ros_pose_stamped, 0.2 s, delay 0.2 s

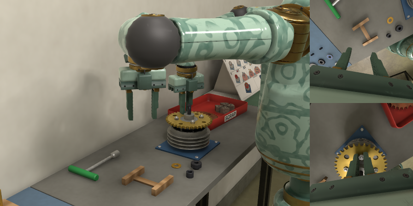R 419 -25 955, 0 -1 -100, -49 -87 1, 12. L 360 305 1052, 0 1 -100, -71 -70 0, 49. Base. Camera -196 1081 1402, 53 -79 -32, -83 -56 0
right_pose: {position: {x: 0.4187, y: -0.0255, z: 0.9547}, orientation: {x: 0.967, y: -0.254, z: 0.001, w: 0.003}}
right_gripper: {position: 0.0123}
left_pose: {position: {x: 0.3597, y: 0.3050, z: 1.0516}, orientation: {x: -0.923, y: 0.384, z: 0.002, w: 0.002}}
left_gripper: {position: 0.0493}
base: {forward: 0.0000, left: 0.0000, turn_left: 0.000}

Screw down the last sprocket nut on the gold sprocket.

right_pose: {position: {x: 0.4182, y: -0.0248, z: 0.9553}, orientation: {x: 0.970, y: -0.242, z: 0.000, w: 0.003}}
right_gripper: {position: 0.0273}
left_pose: {position: {x: 0.3595, y: 0.3052, z: 1.0516}, orientation: {x: -0.923, y: 0.384, z: 0.002, w: 0.002}}
